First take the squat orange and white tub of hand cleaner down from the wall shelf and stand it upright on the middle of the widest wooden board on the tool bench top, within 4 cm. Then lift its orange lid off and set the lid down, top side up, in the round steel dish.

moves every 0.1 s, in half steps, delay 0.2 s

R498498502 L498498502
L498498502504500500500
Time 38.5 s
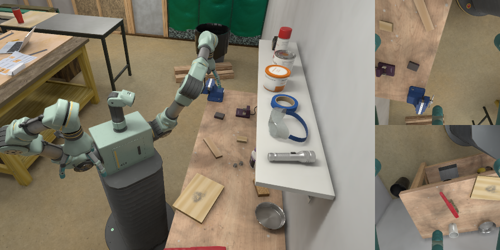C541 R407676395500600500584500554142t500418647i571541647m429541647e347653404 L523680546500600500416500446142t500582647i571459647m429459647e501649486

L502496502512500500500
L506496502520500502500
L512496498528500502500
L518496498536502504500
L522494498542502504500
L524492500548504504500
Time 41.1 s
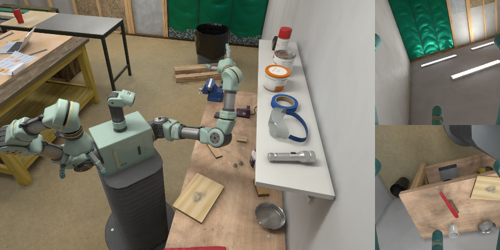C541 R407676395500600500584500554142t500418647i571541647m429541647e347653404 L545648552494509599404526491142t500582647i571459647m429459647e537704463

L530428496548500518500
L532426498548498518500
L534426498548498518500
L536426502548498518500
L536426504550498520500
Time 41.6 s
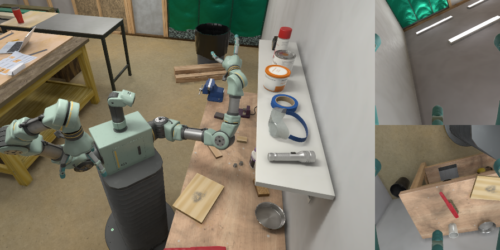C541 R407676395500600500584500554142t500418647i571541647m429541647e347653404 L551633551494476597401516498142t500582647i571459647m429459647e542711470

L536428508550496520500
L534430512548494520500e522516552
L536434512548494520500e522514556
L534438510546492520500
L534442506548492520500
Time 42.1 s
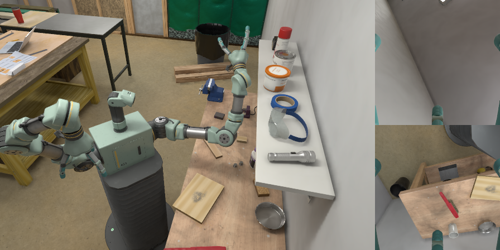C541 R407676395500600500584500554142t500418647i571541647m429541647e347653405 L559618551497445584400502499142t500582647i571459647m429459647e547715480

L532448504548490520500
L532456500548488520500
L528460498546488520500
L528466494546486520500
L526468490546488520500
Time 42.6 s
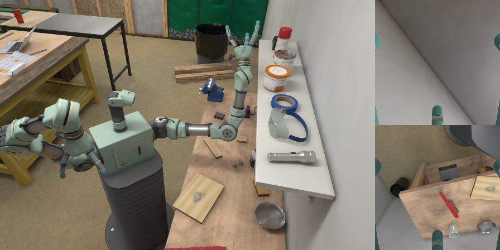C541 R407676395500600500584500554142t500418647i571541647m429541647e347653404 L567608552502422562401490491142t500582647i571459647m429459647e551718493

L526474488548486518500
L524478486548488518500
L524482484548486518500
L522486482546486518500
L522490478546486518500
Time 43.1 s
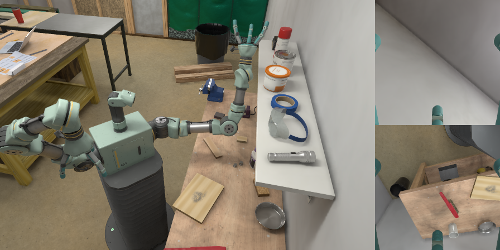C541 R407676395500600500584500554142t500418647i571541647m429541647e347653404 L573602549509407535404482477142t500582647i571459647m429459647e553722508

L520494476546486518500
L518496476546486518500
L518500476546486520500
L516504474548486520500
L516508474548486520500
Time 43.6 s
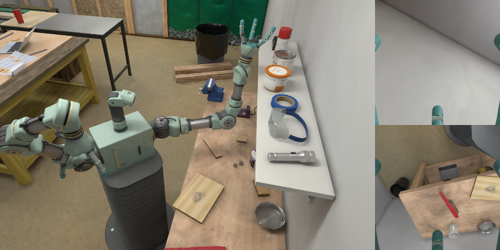C541 R407676395500600500584500554142t500418647i571541647m429541647e347653404 L579601543519402506410480462142t500582647i571459647m429459647e551725527

L514510472548486518500
L512512472546486518500
L510516472546486518500
L510518472546486520500
L508522472546486520500
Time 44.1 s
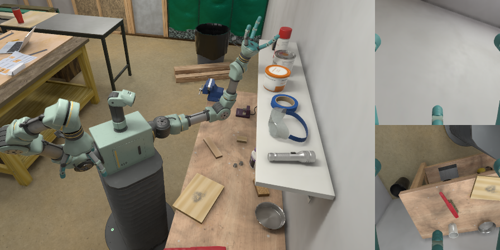C541 R407676395500600500584500554142t500418647i571541647m429541647e347653404 L583603537533408479417483447142t500582647i571459647m429459647e544724547

L508522472546486520500
L506526472546486520500e454470566
L504526474546486520500e452466564
L502530476546486520500
L500530478546486520500
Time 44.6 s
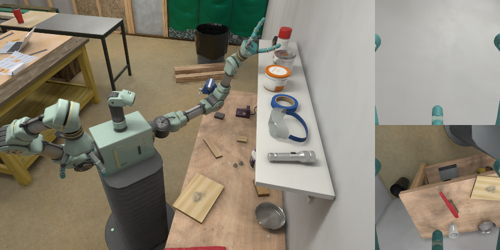C541 R407676395500600500584500554142t500418647i571541647m429541647e347653404 L586609531548424456425490435142t500582647i571459647m429459647e536719562

L500532478546484520500
L498532480546484520500
L496534482546484520500
L494534484544484522500
L494534486544482522500
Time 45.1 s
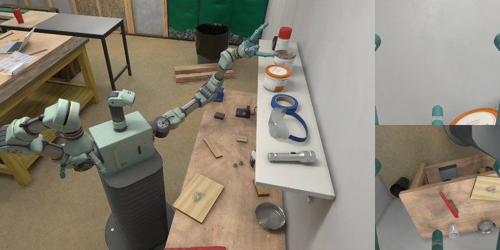C541 R407676395500600500584500554142t500418647i571541647m429541647e347653404 L588616526562448442432502426142t500582647i571459647m429459647e526711572

L492534486544482520500
L490534488544482520500
L488534488544482520500
L486532492544482520500
L484530492544480520500
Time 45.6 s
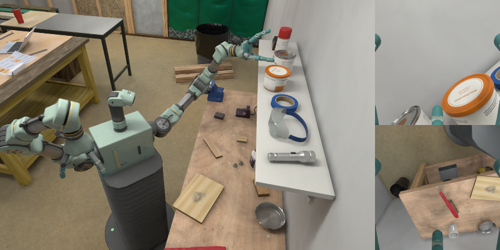C541 R407676395500600500584500554142t500418647i571541647m429541647e347653404 L588625523575476438440516421142t500582647i571459647m429459647e515699577

L484524496536484516500
hold
hold
hold
hold
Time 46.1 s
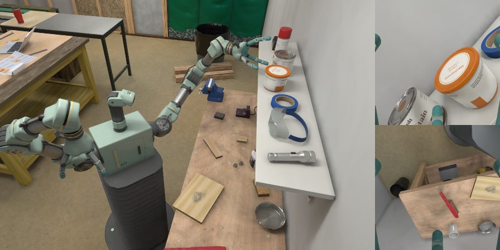C541 R407676395500600500584500554142t500418647i571541647m429541647e347653404 L586631522583499444446529421142t500582647i571459647m429459647e507690578

hold
L494496500500500500500
hold
L490502500508496504500
L488510500522490508500
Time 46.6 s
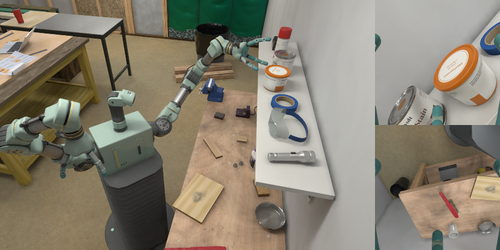C541 R407676395500600500584500554142t500418647i571541647m429541647e347653404 L586631522583500444446529421142t500582647i571459647m429459647e506689578

L482516500532484512500
L480518500536482514500
L478516498534482514500
L478514500532484514500
L480512500526486512500e472458484
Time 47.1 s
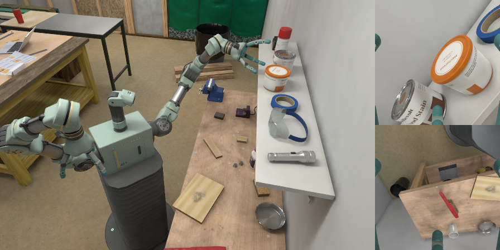C541 R407676395500600500584500554142t500418647i571541647m429541647e347653404 L584634522587513452451538422142t500582647i571459647m429459647e500681577

L484508502522488510500e482468484
L488504502516490506500e492480488
L490500502
hold
hold
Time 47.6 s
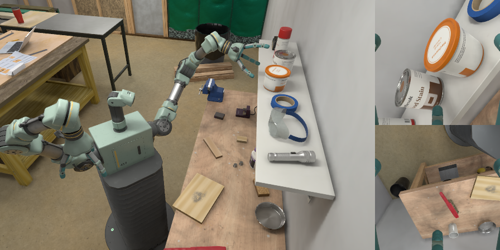C541 R407676395500600500584500554142t500418647i571541647m429541647e347653404 L582637522589527463454547425142t500582647i571459647m429459647e496675574

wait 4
L494496500
hold
hold
L508504494
L526514484
L548526472
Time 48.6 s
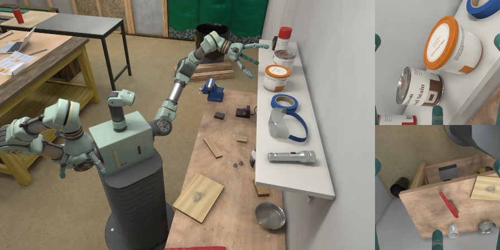C541 R407676395500600500584500554142t500418647i571541647m429541647e347653404 L581637522589527464455548425142t500582647i571459647m429459647e496674574

L564532462
L572530461
L574526463
L568518468
L560512472500502500500
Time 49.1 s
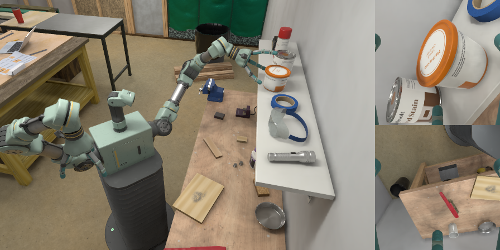C541 R407676395500600500584500554142t500418647i571541647m429541647e347653404 L594643515589528464455548425142t500582647i571459647m429459647e504676570

L548506478
L538504482
L522500490
hold
hold
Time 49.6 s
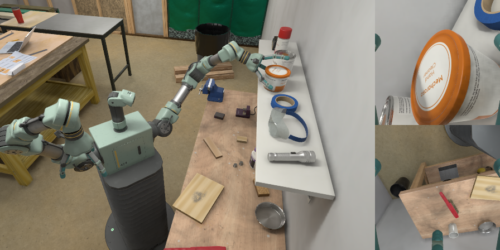C541 R407676395500600500584500554142t500418647i571541647m429541647e347653404 L604645510589528463454548425142t500582647i571459647m429459647e510675565

hold
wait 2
Lt500496500m503501500
Lt500491503m510506503
Lt500480505m521512506
Lt500480505m521512505
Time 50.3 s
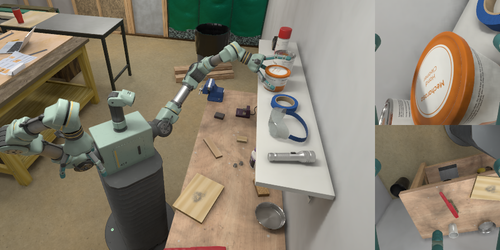C541 R407676395500600500584500554142t500418647i571541647m429541647e347653404 L604646510589528463454548425142t500578647i571459647m433461647e511675565

L496496500t500485502m521512503
Lt500489501m521512502
Lt500488501m521513502
Lt500484501
Lt500480501
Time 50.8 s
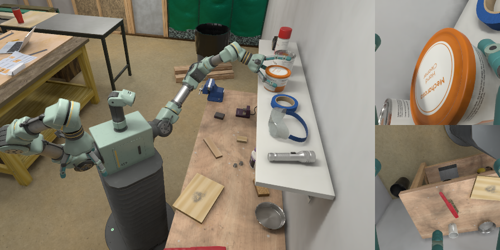C541 R407676395500600500584500554142t500418647i571541647m429541647e347653404 L605646510589528463454547425125t500564651i571459647m444466651e511675565

Lt500477501
Lt500474501
hold
hold
hold
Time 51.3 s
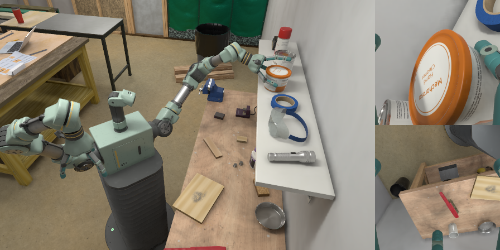C541 R407676395500600500584500554142t500418647i571541647m429541647e347653404 L605646510589528463454548425124t500559652i571459647m443462650e511675565

L492482502
L490472502
L478460504
L466454506
L464458506
hold
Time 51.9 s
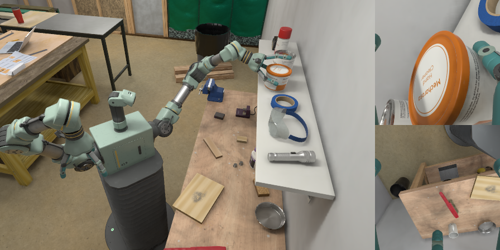C541 R407676395500600500584500554142t500418647i571541647m429541647e347653404 L604643510589528463454548425124t500558652i571459647m442462650e509673564

L484482504
hold
hold
hold
hold
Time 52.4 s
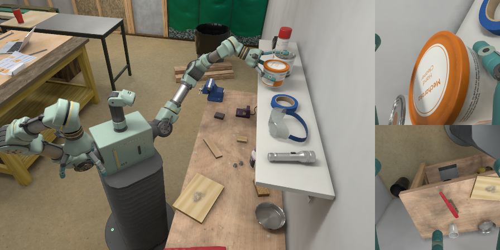C541 R407676395500600500584500554142t500418647i571541647m429541647e347653404 L601640511589528463454548425124t500558652i571459647m442462650e508672563

hold
L488488502
hold
L490490502
hold
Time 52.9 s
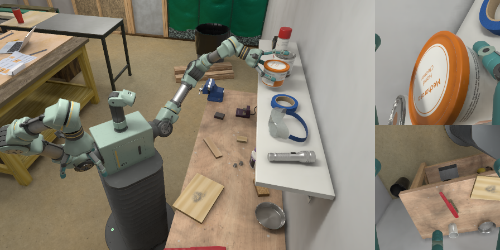C541 R407676395500600500584500554142t500418647i571541647m429541647e347653404 L601639511589528463454548425124t500558652i571459647m442462650e508671563

hold
R474500500500504500500 L476492504502504498500
R452502498502508498500 L458490506502508498500
R424508495504514498500e440510522 L436490510500512498500
R404514493506518498500e426518525 L420490513500516500500
R386524493510524496500e410524533 L404494515500522500500
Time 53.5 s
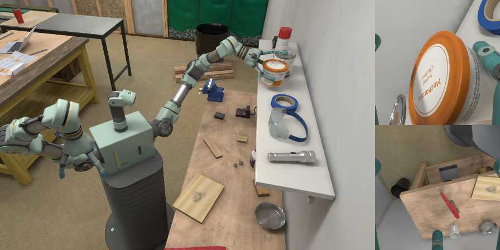C541 R404676395500600501585499552142t500418647i571541647m429541647e342654405 L598639511588528461453548427124t500558652i571459647m442462650e506673566

R374532493514526494500e398536535 L392500513500526500500
R368546495518528492500e388546539 L380510507500532498500
R366558499522528490500e384556543 L370520501500538498500
R370572503528526486500e384570543 L368536493500542498500
R376582507532524482500e386582541 L370552481500546500500
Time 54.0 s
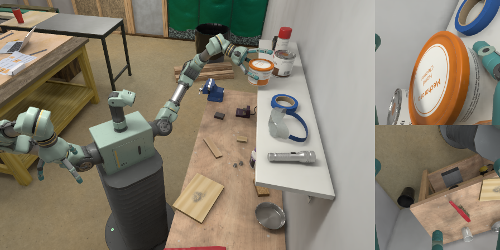C541 R382682393505600509592493538142t500418647i571541647m429541647e321661413 L579640513581527448442548435124t500558652i571459647m442462650e501681576

R390596511534520478500e390596533 L386572467500546500500
R406606513536516476500e398606527 L404588451500546500500
R428618515538512474500e406624507 L428602439500544500500
R448622516540508472500 L448610432502542502500
R476620514540504474500 L464608430502536502500e572606487
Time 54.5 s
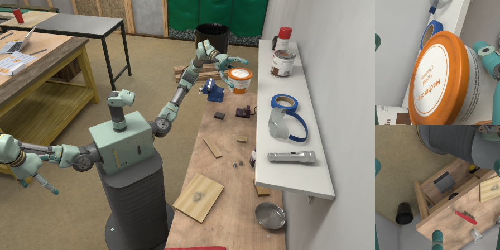C541 R360700396521594528594473520142t500418647i571541647m429541647e299680419 L556654508562525426426549454124t500558652i571459647m442462650e504700584

R498614512538502476500e456656450 L472602432502532500500e562598480
R524610510536500480500e476624458 L472600432502532500500
R550608510536500480500 L472604432502532500500
R578600511534504482500 L470612434502534500500
R602586509534508486500 L468616436502534500500
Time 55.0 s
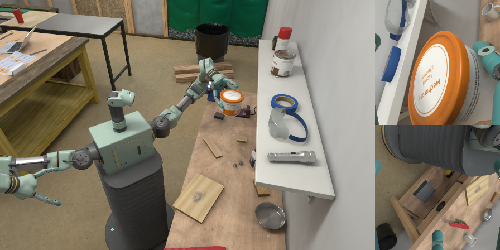C541 R358722399537578550588454507142t500418647i571541647m429541647e290709411 L549676493542526413417549474124t500558652i571459647m442462650e516720582

R620566507530512490500 L464620436502536500500
R630548505528514490500 L464620434502536500500e494562504
R636530507526514490500 L462622434502536500500e496562502
R638516511524512488500 L462620436500536500500
R640506517524508488500 L460620438500536500500
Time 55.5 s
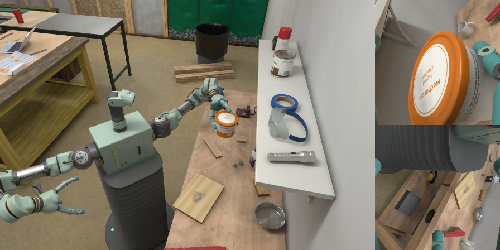C541 R380737400546562563584447492142t500418647i571541647m429541647e297724395 L543700479521527406413549495124t500558652i571459647m442462650e515734583

R640498523522506488500 L458620440500536500500
R640492529524506488500e621586407 L458622442502536500500e510538486
R638488533524506490500 L456622442502534500500e518534480
R638486537524508490500 L456622442502534498500
R636486541522508492500 L454620442502534498500
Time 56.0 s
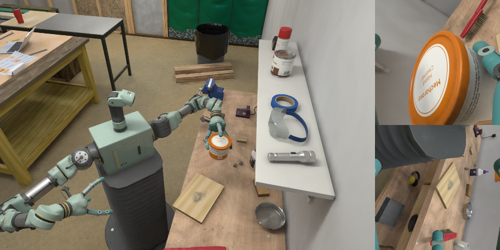C541 R408738404553548570580444478142t500418647i571541647m429541647e319744376 L535726467497527404414548516124t500558652i571459647m441462650e515743581

R626488541520508494500e614534451 L456612448502530498500
R610492539518508496500e580488461 L460596456502524500500
R596494535516510496500e548442468 L464578464500520500500
R586498533514510498500e532408472 L466568470500516498500
R586502531514512498500e536390474 L466564472500514498500
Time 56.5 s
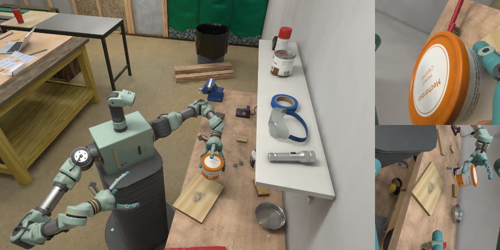C541 R434736412557535574577445467142t500418647i571541647m429541647e339747365 L527749455477528407419548534124t500558652i571459647m441462650e521746577

R590506529512514500500e548388474 L466564474502512498500
R600514529512518502500e564392476 L464566474502510498500
R608522529510522504500e586394481 L460566476
R608530529506524506500e594400485 L460564480
R600538525502526506500e600412493 L462560484500502500500
